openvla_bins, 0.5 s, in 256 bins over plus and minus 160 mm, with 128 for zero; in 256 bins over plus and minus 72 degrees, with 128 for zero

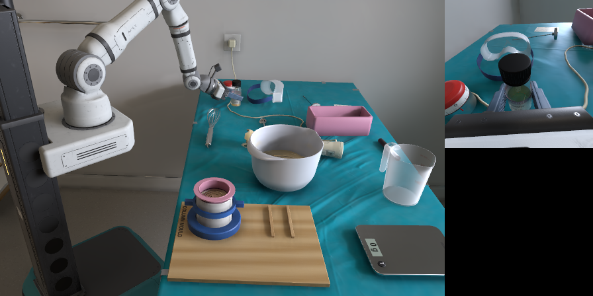R 67 -227 1735, 86 25 44, 28 49 -82, 42. Base. Camera 701, 2 -87 -49

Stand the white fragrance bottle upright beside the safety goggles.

128 129 129 128 128 128 153 128 128 128
